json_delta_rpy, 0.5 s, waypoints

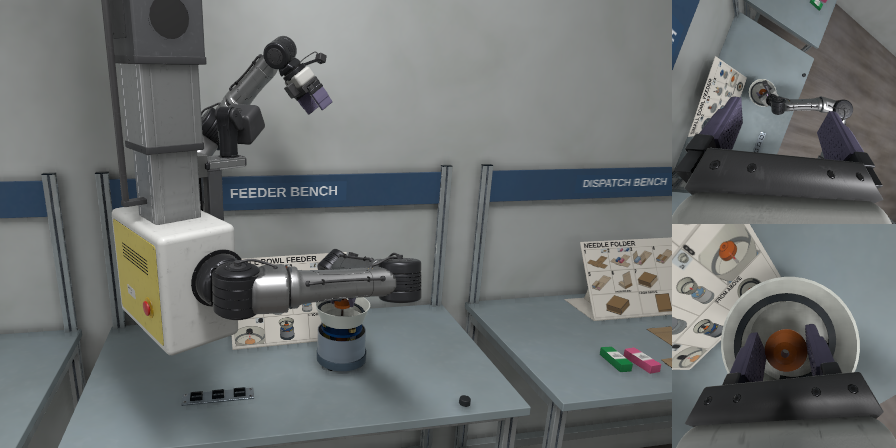R 530 -13 215, 47 28 -84, 52 -86 0, 50. L 470 45 803, 50 -32 -80, -27 -94 20, 94. Base. Camera -470 -1156 922, 62 73 -29, 77 -64 2

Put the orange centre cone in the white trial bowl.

{"right": {"position": {"x": 0.0, "y": 0.2, "z": -18.4}, "grip": 0.43}, "left": {"position": {"x": 0.0, "y": 0.0, "z": 0.1}}}
